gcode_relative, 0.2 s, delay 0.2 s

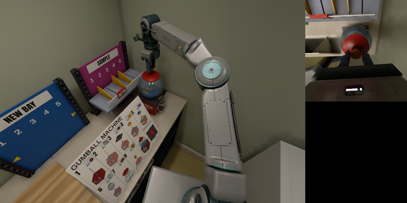R 605 349 327, 0 0 -100, 97 -23 0, 37. Base. Head 15 49. Camera -1 171 766, 64 18 -75, 27 -96 0

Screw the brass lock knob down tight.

G91 G1 X0.0 Y0.0 Z0.0 A-0.1 B-0.1 C22.0 S37.5
